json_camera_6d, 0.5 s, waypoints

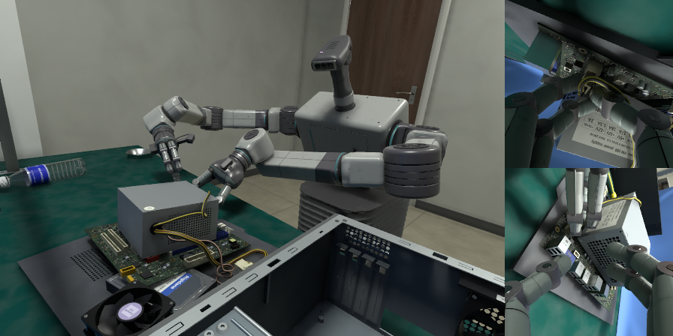R -200 16 748, 39 68 -62, 1 -67 -74, 34, tips 0 -26 145, 12 25 146, -12 25 146. L -138 86 697, -64 64 -42, 77 50 -40, 0, tips 0 10 145, 12 -15 148, -12 1 144. Camera 355, 5 -95 -31
{"right": {"position": [-0.200, 0.016, 0.748], "rotation": [0.922, -0.283, 0.266, 0.006, -0.674, -0.738], "gripper": 0.034, "thumb": [0.000, -0.026, 0.145], "index": [0.012, 0.025, 0.146], "middle": [-0.012, 0.025, 0.146]}, "left": {"position": [-0.138, 0.086, 0.697], "rotation": [0.049, 0.579, 0.814, 0.765, 0.502, -0.403], "gripper": 0.000, "thumb": [0.000, 0.010, 0.145], "index": [0.012, -0.015, 0.148], "middle": [-0.012, 0.001, 0.144]}}

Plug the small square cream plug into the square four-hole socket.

{"right": {"position": [-0.200, 0.015, 0.748], "rotation": [0.922, -0.282, 0.266, 0.006, -0.674, -0.738], "gripper": 0.034, "thumb": [0.000, -0.026, 0.145], "index": [0.012, 0.025, 0.146], "middle": [-0.012, 0.025, 0.146]}, "left": {"position": [-0.139, 0.089, 0.694], "rotation": [0.086, 0.453, 0.887, 0.790, 0.512, -0.338], "gripper": 0.000, "thumb": [0.000, 0.000, 0.141], "index": [0.012, -0.004, 0.143], "middle": [-0.012, 0.003, 0.144]}}
